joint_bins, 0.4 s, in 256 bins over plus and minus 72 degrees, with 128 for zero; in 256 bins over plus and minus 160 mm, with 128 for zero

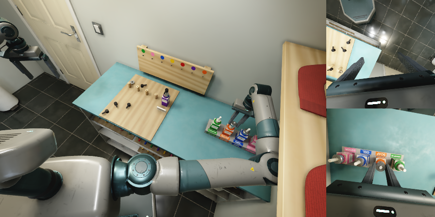R joints 81 98 -75 84 -87 101 -161, 337 -771 149, -9 6 -99, 54 84 0, 35. L joints 118 41 -103 86 -70 97 -136, 640 288 307, 0 0 -100, 0 100 0, 128. Torso joints 704. Base. Camera -26 -279 894, 56 -9 -82, -11 -99 4

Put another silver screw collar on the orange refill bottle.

127 126 127 125 129 130 127 58 128 128 128 128 128 128 128 255 128 128 128 128
